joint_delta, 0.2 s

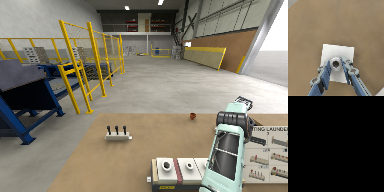R joints 36 66 -25 39 30 63 -27, 591 -517 72, 25 -13 -96, -47 -88 0, 29. Torso joints 338. Base. Camera 11 135 654, 89 0 -46, 0 -100 0

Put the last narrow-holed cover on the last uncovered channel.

R442409487652514457440490 B500500500
